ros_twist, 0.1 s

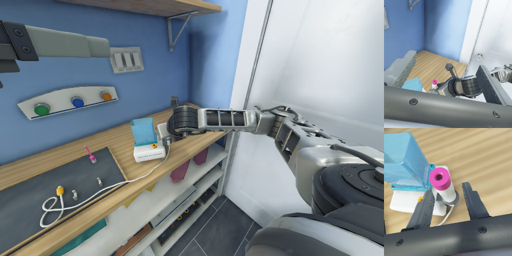R 512 -225 119, 75 -8 -66, -10 -99 0, 44. L 374 -44 421, 51 -86 -10, -86 -50 -11, 94. Camera 112 -53 418, 68 -49 -55, -59 -81 0

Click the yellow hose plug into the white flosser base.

right_twist: {linear: {x: -0.093, y: -0.040, z: 0.106}, angular: {x: 0.00, y: 0.00, z: 0.00}}
right_gripper: {position: 0.044}
left_twist: {linear: {x: 0.083, y: 0.112, z: -0.198}, angular: {x: 0.20, y: 0.65, z: 0.65}}
left_gripper: {position: 0.076}
